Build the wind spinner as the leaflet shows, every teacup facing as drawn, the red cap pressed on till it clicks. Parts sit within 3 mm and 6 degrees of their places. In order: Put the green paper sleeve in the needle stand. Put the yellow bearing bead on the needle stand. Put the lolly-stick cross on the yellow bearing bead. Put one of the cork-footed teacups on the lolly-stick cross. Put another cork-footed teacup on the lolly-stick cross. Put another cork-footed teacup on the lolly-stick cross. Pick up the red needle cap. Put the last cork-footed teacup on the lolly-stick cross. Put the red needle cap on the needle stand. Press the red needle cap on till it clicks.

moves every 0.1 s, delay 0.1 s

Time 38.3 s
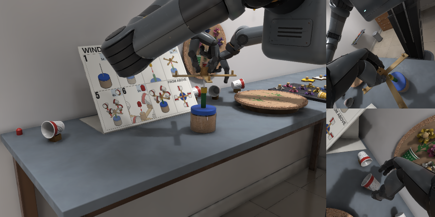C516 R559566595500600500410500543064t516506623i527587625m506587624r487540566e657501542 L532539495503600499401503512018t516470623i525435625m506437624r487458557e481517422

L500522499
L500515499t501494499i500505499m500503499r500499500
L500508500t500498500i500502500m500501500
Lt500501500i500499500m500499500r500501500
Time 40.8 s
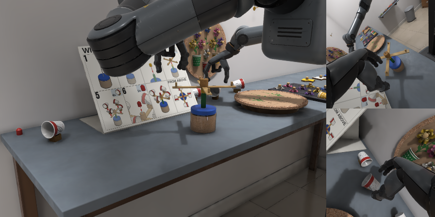C516 R559565595500600500410500543064t516506623i527587625m506587624r487540566e657501542 L503537489503600501418503443063t517493623i527413624m506414624r487460566e480511395

L449507491499464501500
L449508491500464501500
L449509491500464501500
L449509491500463501500
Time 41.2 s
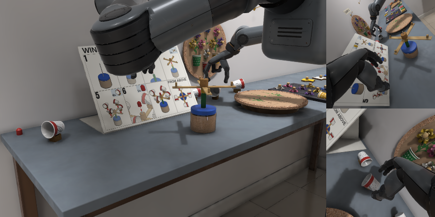C516 R559565595500600500410500543064t516506623i527587625m506587624r487540566e657501542 L480539486501600501459502409063t517493623i527413624m506413624r487460566e485508380

L448510491500463500500e510505487
L449512491499463500500e508507493
L449514491499463500500e506508498
L449514492500463501500
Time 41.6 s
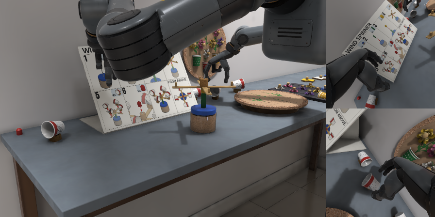C516 R559565595500600500410500543064t516506623i527587625m506587624r487540566e657501542 L458544481501600501515501401063t517493623i527413624m506413624r487460566e489509374

L449516492499463501500
L449518492499463500500
L450521492500463500500
L453524493500465501500
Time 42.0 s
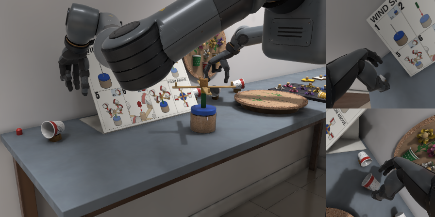C516 R559565595500600500410500543064t516506623i527587625m506587624r487540566e657501542 L438550478501600500559500420063t517493623i527413624m506413624r487460566e489514377

L461526494499471501500
R500500500 L470527496499478500500
L482524498500486500500
L492518500500493501500
